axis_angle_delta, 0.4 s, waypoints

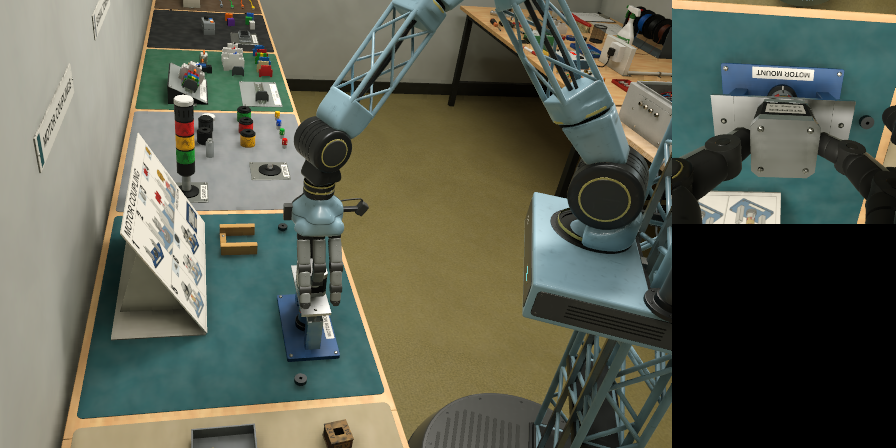R 588 186 163, -2 2 -100, -45 89 3, 50, tips 0 -38 175, 30 94 176, 0 36 178, -30 106 172. Camera 350 1156 930, 17 -82 -55, -96 -27 10

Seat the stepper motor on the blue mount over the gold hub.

position: -0.1 0.0 -0.8; gripper: 3.5; thumb: 0.0 2.6 -0.8; index: 0.0 0.0 0.0; middle: 0.0 -4.0 -1.5; ring: 0.0 0.3 -0.2
